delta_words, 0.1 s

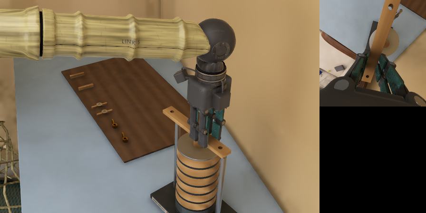R 102 619 763, -1 100 0, 80 0 61, 27. Base. Camera 942, 0 58 81, 100 0 0

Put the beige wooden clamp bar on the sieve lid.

R right 4 down 2 away 9 close 27
